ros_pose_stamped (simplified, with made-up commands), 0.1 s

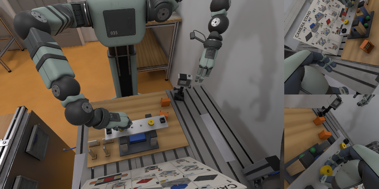R 566 -67 139, -3 1 -100, -13 99 1, 17, tips 13 25 104, 19 54 105, 6 55 105, -8 36 47. L 436 295 224, 0 1 -100, -86 52 0, 44, tips 13 -11 104, 20 -68 105, 5 -68 105, -8 -34 55. Base. Camera 845 -40 635, -65 13 -75, 20 98 0
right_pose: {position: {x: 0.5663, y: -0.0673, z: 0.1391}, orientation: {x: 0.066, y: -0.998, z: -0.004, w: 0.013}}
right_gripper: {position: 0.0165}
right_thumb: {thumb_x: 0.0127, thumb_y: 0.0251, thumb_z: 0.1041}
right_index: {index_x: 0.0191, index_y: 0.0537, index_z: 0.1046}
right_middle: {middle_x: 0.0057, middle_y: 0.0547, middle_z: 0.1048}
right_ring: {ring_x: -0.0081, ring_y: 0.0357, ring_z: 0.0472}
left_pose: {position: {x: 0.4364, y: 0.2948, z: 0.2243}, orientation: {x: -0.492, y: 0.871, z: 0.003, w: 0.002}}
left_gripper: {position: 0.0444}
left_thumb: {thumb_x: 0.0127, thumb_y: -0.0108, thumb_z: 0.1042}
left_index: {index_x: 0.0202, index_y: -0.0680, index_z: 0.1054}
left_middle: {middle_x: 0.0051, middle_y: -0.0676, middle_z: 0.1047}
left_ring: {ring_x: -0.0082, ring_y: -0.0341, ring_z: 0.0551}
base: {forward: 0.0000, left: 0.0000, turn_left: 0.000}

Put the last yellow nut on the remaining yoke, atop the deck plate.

right_pose: {position: {x: 0.5653, y: -0.0687, z: 0.1377}, orientation: {x: -0.169, y: -0.986, z: -0.001, w: 0.004}}
right_gripper: {position: 0.0016}
right_thumb: {thumb_x: 0.0127, thumb_y: 0.0391, thumb_z: 0.1001}
right_index: {index_x: 0.0191, index_y: 0.0477, index_z: 0.1037}
right_middle: {middle_x: 0.0048, middle_y: 0.0478, middle_z: 0.1029}
right_ring: {ring_x: -0.0081, ring_y: 0.0357, ring_z: 0.0471}
left_pose: {position: {x: 0.4355, y: 0.2935, z: 0.2250}, orientation: {x: -0.492, y: 0.871, z: 0.003, w: 0.002}}
left_gripper: {position: 0.0446}
left_thumb: {thumb_x: 0.0130, thumb_y: -0.0107, thumb_z: 0.1042}
left_index: {index_x: 0.0201, index_y: -0.0682, index_z: 0.1054}
left_middle: {middle_x: 0.0051, middle_y: -0.0678, middle_z: 0.1047}
left_ring: {ring_x: -0.0082, ring_y: -0.0341, ring_z: 0.0552}
